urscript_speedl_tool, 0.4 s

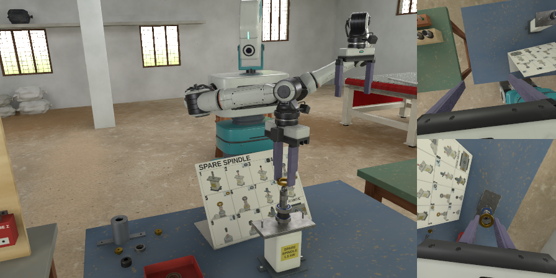R 207 394 881, -1 100 0, 52 0 -85, 42. L 550 212 1264, 0 100 0, -94 0 -33, 128. Base. Camera 689, -1 29 96, 100 4 0

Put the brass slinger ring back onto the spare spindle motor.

speedl(in_tool([0.003, 0.000, 0.017, 0.00, 0.00, 0.00]), a=5) # right
rq_move(191) # right
speedl(in_tool([0.000, 0.000, 0.000, 0.00, 0.00, 0.00]), a=5) # left
rq_move(0) # left
set_base([0.000, 0.000, 0.000])
